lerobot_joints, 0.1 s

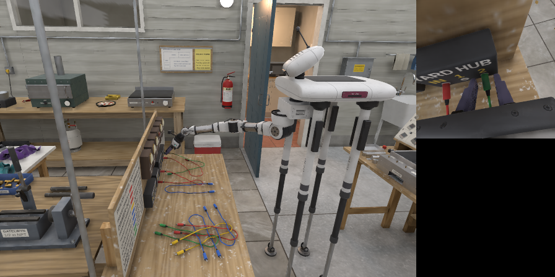R joints 57 79 -93 46 -87 40 -12, 948 -382 70, 66 -2 -75, -5 -100 -2, 32. Torso joints 675. Base. Camera 806 1383 889, -9 -92 -37, -100 9 1
{"j1.pos": 57.3, "j2.pos": 79.0, "j3.pos": -93.3, "j4.pos": 45.8, "j5.pos": -86.5, "j6.pos": 39.6, "j7.pos": -12.5, "grip.pos": 29, "t1.pos": 674.5, "forward.pos": 0.0, "left.pos": 0.0, "turn_left.pos": 0.0}

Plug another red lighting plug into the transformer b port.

{"j1.pos": 61.0, "j2.pos": 81.1, "j3.pos": -95.0, "j4.pos": 52.8, "j5.pos": -88.7, "j6.pos": 39.7, "j7.pos": -6.8, "grip.pos": 29, "t1.pos": 674.6, "forward.pos": 0.2, "left.pos": -0.1, "turn_left.pos": 0.0}
